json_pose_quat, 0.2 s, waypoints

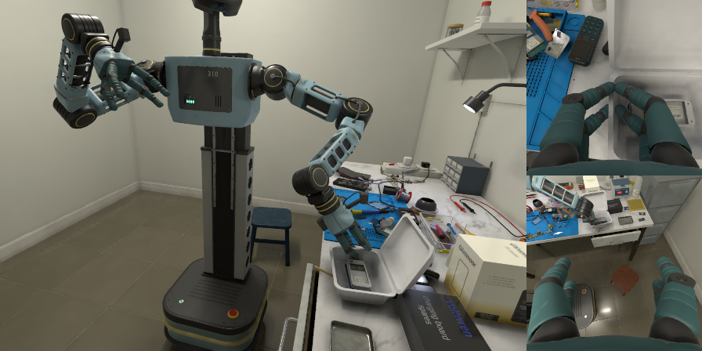R 448 -3 389, 15 74 -66, 98 -19 1, 112, tips 19 -66 131, 19 66 131, -19 66 131, -19 -66 131. L 369 539 50, -7 64 -77, 99 10 0, 0, tips 19 7 130, 19 -6 130, -19 -8 131, -19 8 131. Camera 1027 432 438, -92 -22 -32, -24 97 5
{"right": {"position": [0.448, -0.003, 0.389], "rotation": [0.259, -0.701, -0.582, -0.320], "gripper": 0.112, "thumb": [0.019, -0.066, 0.131], "index": [0.019, 0.066, 0.131], "middle": [-0.019, 0.066, 0.131], "ring": [-0.019, -0.066, 0.131]}, "left": {"position": [0.369, 0.539, 0.050], "rotation": [0.255, -0.630, -0.697, -0.229], "gripper": 0.000, "thumb": [0.019, 0.007, 0.130], "index": [0.019, -0.006, 0.130], "middle": [-0.019, -0.008, 0.131], "ring": [-0.019, 0.008, 0.131]}}

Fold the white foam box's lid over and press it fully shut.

{"right": {"rotation": [0.259, -0.701, -0.582, -0.321]}, "left": {"position": [0.289, 0.530, 0.050], "rotation": [0.255, -0.633, -0.694, -0.231], "thumb": [0.019, 0.006, 0.129], "index": [0.019, -0.003, 0.129], "middle": [-0.019, -0.004, 0.129], "ring": [-0.019, 0.004, 0.129]}}
